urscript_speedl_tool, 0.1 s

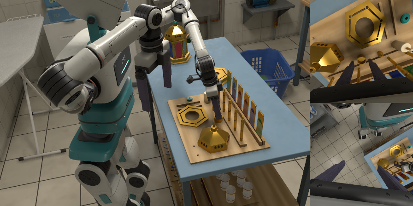R -53 580 855, 0 100 0, 50 0 87, 128. L 193 924 1180, 20 98 -2, 8 0 100, 56. Base. Camera 982, -6 58 81, 99 10 0

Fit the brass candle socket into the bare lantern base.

speedl(in_tool([0.000, 0.000, 0.000, 0.00, 0.00, 0.00]), a=5) # right
rq_move(0) # right
speedl(in_tool([0.012, -0.001, 0.059, 0.00, 0.00, 0.00]), a=5) # left
rq_move(144) # left
set_base([0.000, 0.000, 0.00])
